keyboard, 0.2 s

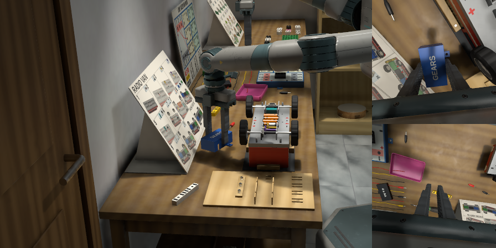R 216 492 2135, 0 100 0, -18 0 -98, 16. L 60 694 1660, 0 100 0, 78 0 -63, 53. Base. Camera 760, -2 36 93, 100 6 0

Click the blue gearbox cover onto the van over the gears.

L> d8 r43 s3 q1 x10
